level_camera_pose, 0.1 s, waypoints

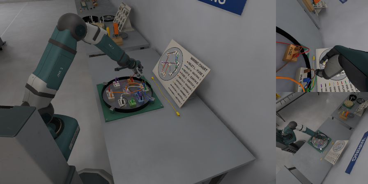R 17 630 937, 39 92 6, 27 -17 95, 13, tips 15 27 124, 15 67 125, 7 43 74. Base. Camera 766, 0 65 76, 100 0 0
R504657484539592506527483595013t500500500i500500500m500500500 B500500500

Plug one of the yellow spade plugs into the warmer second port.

R506657487528596509542479589013
